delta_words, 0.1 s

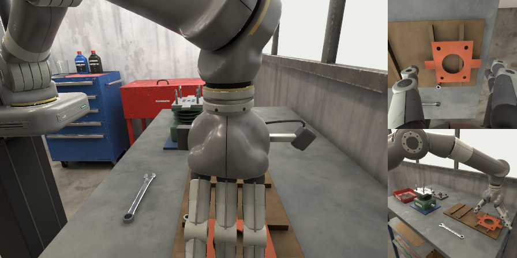R 38 246 259, 0 100 0, -17 0 -99, 152, tips 0 -93 176, 30 91 178, 0 90 178, -30 124 157. Camera 308, -2 35 94, 100 5 0

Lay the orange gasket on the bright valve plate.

R down 15 near 1t500500500i500499500m500500500r500500500
